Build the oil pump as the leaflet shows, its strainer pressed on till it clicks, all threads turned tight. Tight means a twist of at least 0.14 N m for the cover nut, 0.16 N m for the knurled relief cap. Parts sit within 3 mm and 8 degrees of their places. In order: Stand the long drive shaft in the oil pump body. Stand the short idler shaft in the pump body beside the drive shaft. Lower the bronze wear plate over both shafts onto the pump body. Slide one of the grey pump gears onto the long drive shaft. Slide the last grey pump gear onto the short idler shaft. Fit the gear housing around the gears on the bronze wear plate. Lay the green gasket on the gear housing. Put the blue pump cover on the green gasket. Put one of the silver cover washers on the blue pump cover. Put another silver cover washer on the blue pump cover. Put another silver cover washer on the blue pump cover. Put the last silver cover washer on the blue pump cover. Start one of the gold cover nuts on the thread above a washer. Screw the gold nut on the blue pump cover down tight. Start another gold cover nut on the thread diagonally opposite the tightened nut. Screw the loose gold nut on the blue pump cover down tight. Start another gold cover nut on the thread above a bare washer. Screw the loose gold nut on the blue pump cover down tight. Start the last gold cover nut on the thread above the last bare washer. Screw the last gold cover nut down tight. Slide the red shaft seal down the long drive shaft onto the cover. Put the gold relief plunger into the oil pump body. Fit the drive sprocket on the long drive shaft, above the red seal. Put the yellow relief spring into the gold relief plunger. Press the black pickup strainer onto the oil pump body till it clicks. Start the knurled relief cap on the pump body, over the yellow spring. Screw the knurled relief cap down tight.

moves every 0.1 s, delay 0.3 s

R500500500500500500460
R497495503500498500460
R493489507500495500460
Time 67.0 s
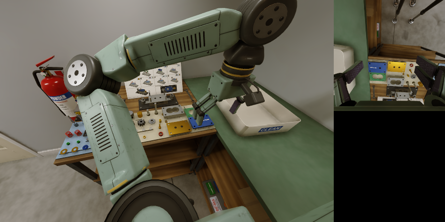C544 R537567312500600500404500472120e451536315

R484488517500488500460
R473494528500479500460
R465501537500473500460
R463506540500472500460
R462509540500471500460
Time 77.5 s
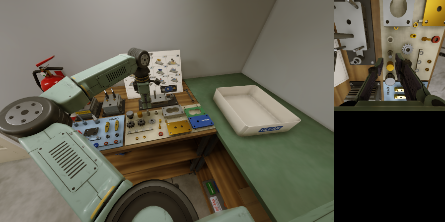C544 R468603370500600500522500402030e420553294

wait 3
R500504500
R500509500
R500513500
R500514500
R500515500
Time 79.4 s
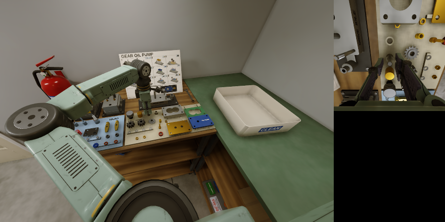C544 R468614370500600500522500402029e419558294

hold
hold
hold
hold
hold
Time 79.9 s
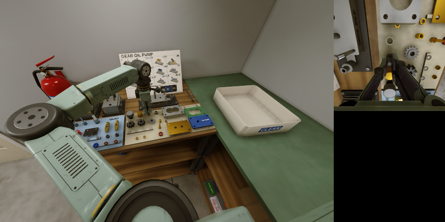C544 R468614370500600500522500402010e419558294

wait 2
R500496500
R500489500
R500480501
R501471503
R506468511
R513469524
R519476534
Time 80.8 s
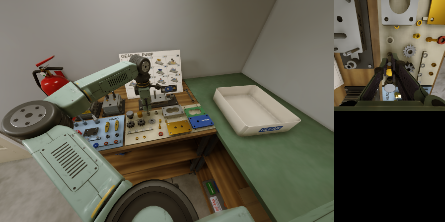C544 R468610370500600500522500402010e419556294

R521483540
R522492541
R522498543
R520508539
R518518534
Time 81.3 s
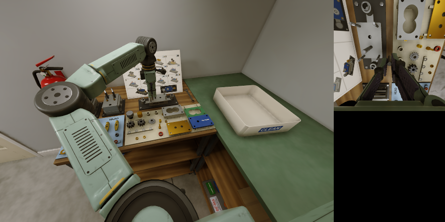C544 R477595386501600499522499402010e431550306

R512522524
R506520512
R501513503
R499507501
hold
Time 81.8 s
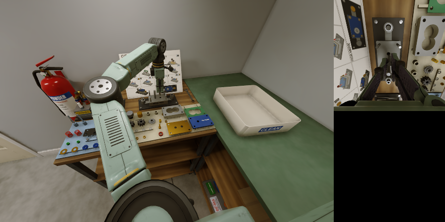C544 R486601403500600499522499402010e449554321

R500501500
hold
hold
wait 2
R500502499
R501504499
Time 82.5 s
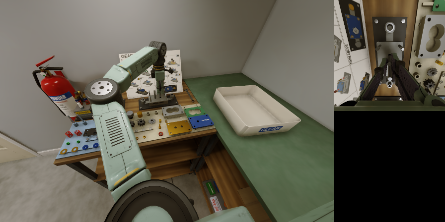C544 R486604403500600500522500402010e448555322

R500506500
R500507500
R500509500
R500510500
R500511500
R500509500
